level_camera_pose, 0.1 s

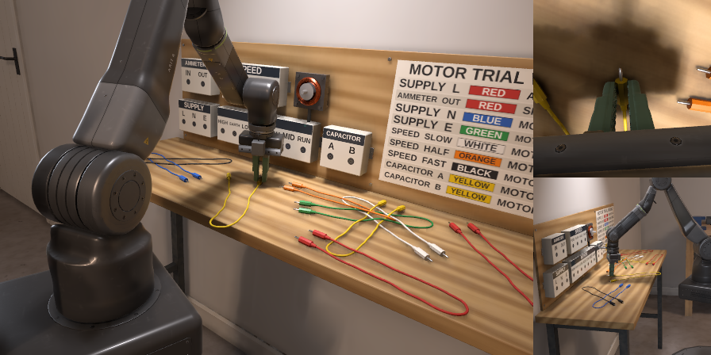R 0 346 958, 2 100 9, 98 0 -21, 12. Base. Camera 1187, 2 34 94, 100 -5 0
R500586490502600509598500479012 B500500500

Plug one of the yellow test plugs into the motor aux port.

R500588489502600509598500479000
